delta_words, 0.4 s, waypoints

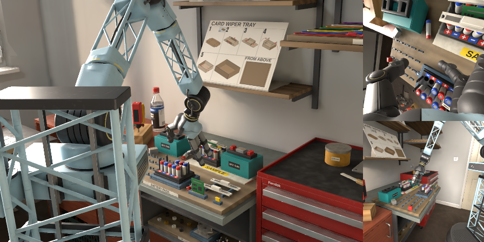R -31 647 1681, -27 84 46, 81 46 -37, 74, tips 0 -50 176, 30 125 157, 0 48 178, -30 123 159. Base. Camera 1633, -1 31 95, 100 4 0

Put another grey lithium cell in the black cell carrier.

R right 18 down 12 away 35 tipnear 13 cw 25 tipleft 6 open 1t500500500i500500500m500500500r500502498
